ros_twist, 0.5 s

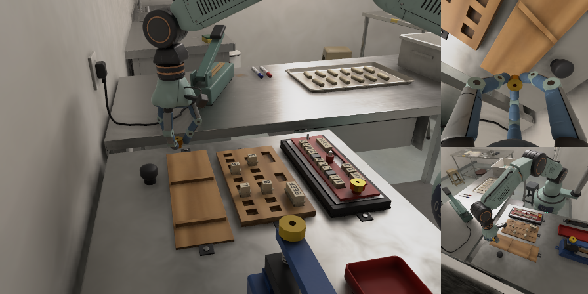R 610 -222 56, 0 1 -100, 97 23 0, 21, tips 0 -18 146, 16 10 146, -17 9 146. Base. Camera 560 527 420, -6 -89 -46, -100 8 -3

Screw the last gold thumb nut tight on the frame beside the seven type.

twist: {linear: {x: -0.177, y: -0.014, z: 0.034}, angular: {x: 0.00, y: -0.01, z: 1.07}}
gripper: {position: 0.005}
thumb: {thumb_x: 0.000, thumb_y: 0.008, thumb_z: -0.004}
index: {index_x: -0.008, index_y: -0.006, index_z: -0.006}
middle: {middle_x: 0.010, middle_y: -0.003, middle_z: -0.004}
cmd_vel: {linear: {x: 0.000, y: 0.000}, angular: {z: 0.000}}
